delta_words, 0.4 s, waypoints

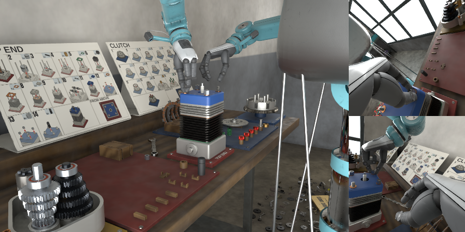R 133 129 1098, -14 86 -49, -98 -19 -5, 21, tips 15 29 125, 21 65 125, 4 65 125. L 30 139 924, 1 100 -1, -40 1 92, 1, tips 15 -36 125, 16 -58 125, 7 -45 62. Base. Camera 340, 0 23 97, 100 1 0

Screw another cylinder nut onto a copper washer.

R right 0 tipaway 0 close 1t501501500i500500500m500500500 L left 2 near 2 ccw 17 open 2t500501500i500499500m500501501 B500500500
